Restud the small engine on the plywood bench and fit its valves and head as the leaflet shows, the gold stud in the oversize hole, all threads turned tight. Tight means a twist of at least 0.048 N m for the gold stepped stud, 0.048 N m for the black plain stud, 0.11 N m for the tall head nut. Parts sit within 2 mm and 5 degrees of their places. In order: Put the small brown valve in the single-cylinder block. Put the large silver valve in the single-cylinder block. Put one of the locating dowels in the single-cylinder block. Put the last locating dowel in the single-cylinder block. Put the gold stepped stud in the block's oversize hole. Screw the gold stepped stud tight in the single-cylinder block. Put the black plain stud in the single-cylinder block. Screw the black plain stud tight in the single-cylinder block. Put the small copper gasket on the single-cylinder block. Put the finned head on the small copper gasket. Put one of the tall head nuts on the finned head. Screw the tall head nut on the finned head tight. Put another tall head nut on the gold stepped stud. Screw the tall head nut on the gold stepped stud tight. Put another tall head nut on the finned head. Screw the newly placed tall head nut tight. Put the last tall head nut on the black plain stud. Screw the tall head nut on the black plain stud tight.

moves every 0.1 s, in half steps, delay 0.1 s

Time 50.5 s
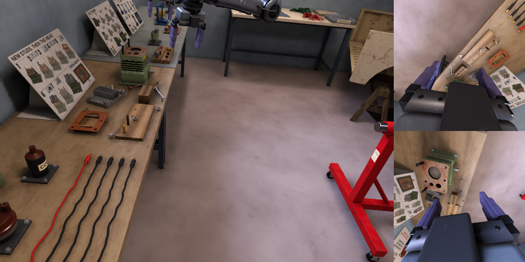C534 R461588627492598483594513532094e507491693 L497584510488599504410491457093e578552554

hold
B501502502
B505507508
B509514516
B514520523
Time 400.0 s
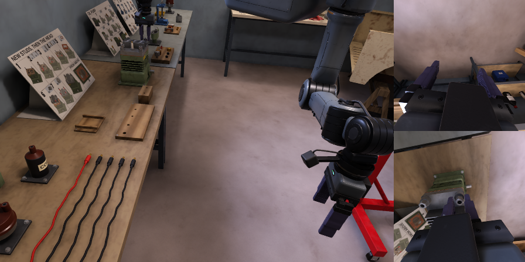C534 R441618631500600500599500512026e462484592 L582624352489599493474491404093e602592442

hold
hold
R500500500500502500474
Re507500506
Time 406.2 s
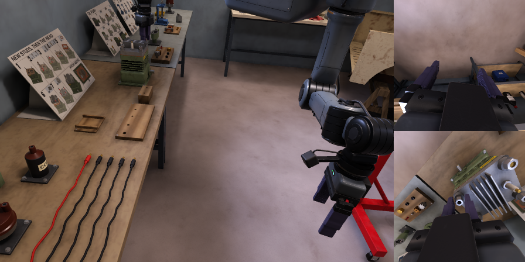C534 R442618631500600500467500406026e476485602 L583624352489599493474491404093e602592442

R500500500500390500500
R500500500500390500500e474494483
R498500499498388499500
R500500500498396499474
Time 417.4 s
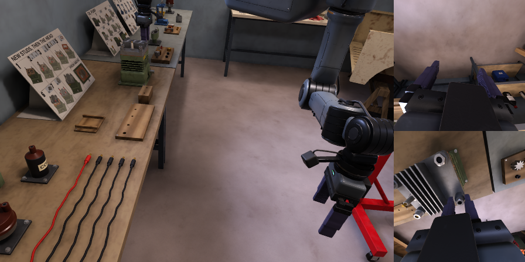C534 R442619631500600500503500600026e500506613 L583624352489599493474491404093e602592442

R500500500500388500500
R500500500500388500500
R500500500500388500500
R500500500500388500500e474468489
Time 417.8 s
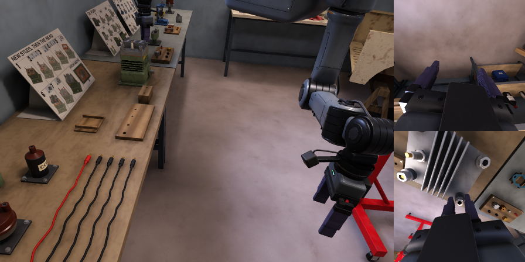C534 R441619631500600500425500567026e493497611 L583624352489599494474491404093e602592442

R500500500500388500500
R500500500500388500500
R500498500500388500500
R500500500500388500500e471480486
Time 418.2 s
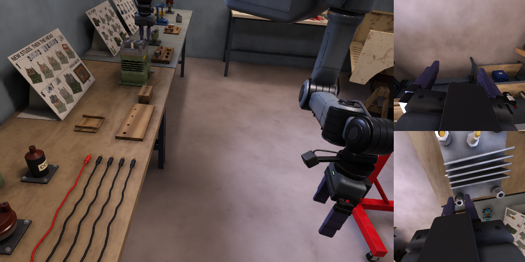C534 R441619631500600500401500486026e485491607 L583624352489599493474491404093e602592441

R500500500500388500500
R499500502499388502500
R500500500499388502500
R500500500500388500500
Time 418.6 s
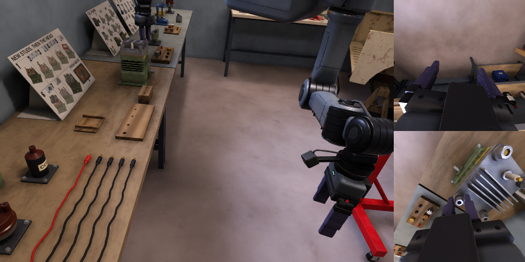C534 R441619631500600500448500415026e478486603 L583624352489599494474491404093e602592442

R500500500500388500500e470490482
R500500500500388500500
R500500500500388500500
R500500500500396500474
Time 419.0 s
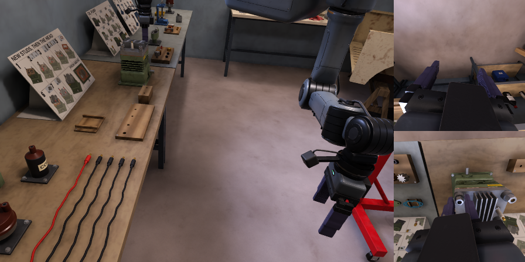C534 R441619631500600500532500405026e471484599 L583624352489599494474491404093e602592442

R500500500500436500500
hold
hold
hold
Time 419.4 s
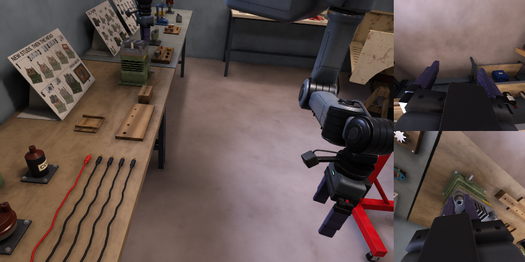C534 R441619631500600500566500424022e468484597 L583624352489599494474491404093e602592442

hold
hold
hold
R500498500500548500500e519502513
R500500500500598500500
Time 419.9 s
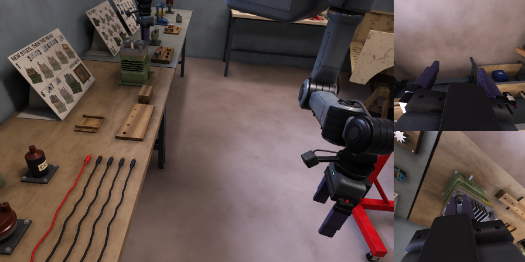C534 R441619631500600500561500421016e470484598 L582624352489599493474491404093e602592442

R500500500500614500500
R500500500500614500500
R500500500500614500500e538510522
R500500500500614500500
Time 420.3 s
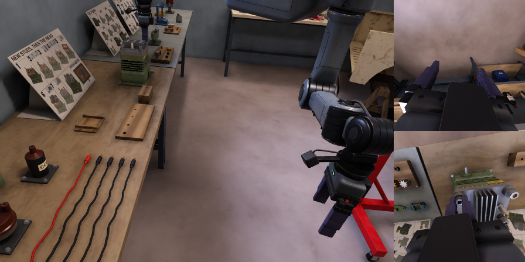C534 R441619631500600500479500402016e477486603 L583624352489599493474491404093e602592442

R501500498500616500500
R501500498500616500500
R501500498500614500500e538522520
R501498498500614500500
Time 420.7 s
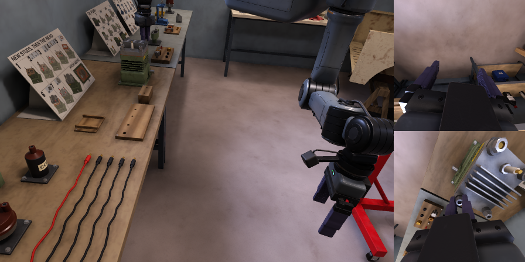C534 R441619631500600500410500456016e485491607 L582624352489599494474491404093e602592442

R501498498500614500500
R499498498500614500500
R499498498498614499500e535536516
R499498498498614499500
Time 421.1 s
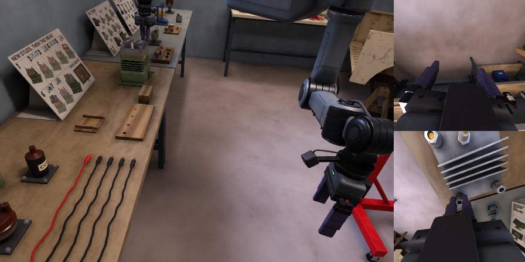C534 R442619631500600500409500542016e493497611 L583624352489599494474491404093e602591442

R499498498500614500500
R498498499500614500500
R498498499499614502500
R498498499499616502500
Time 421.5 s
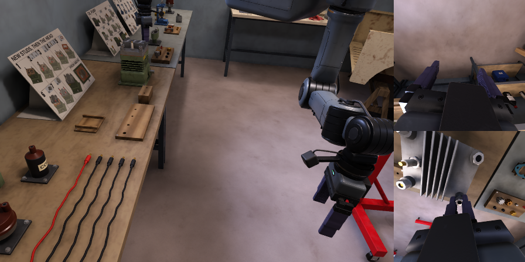C534 R442619631500600500475500597016e499505613 L583624352489599494474491404093e602591442

R498498499500616500500
R498498499500614500500e522546502
R498498499499614502500
R498498499499614502500
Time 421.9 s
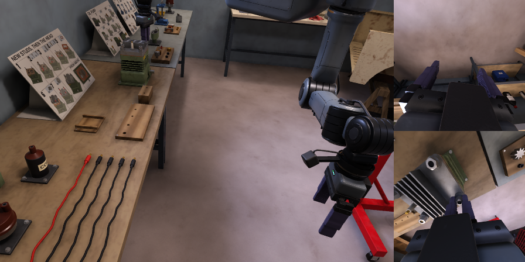C534 R442619631500600500560500580016e504515613 L583624352489599493474491404093e602592442

R498498499500614500500
R498498499500606500510
R498498499499566502500
R500498500499522502500
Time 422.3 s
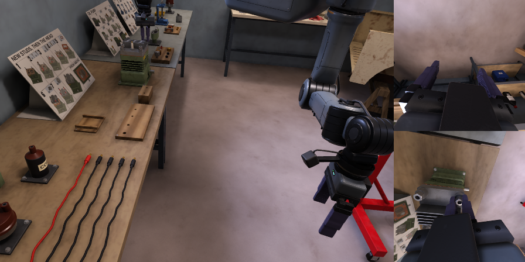C534 R441619631500600500599500512016e506522613 L583624352489599493474491404093e602592442

hold
hold
hold
R500502500500492500500
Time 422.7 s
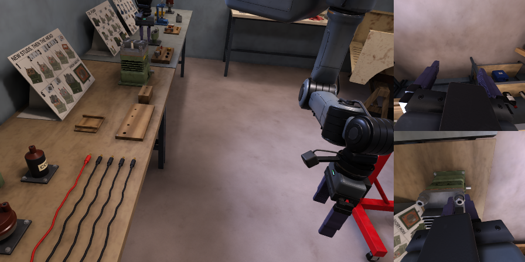C534 R441619631500600500600500508026e507522613 L583624352489599493474491404093e602592442

R498500499500452500500
R499500502500408500500
R499500502500390500500
R500500500500388500500e485464502
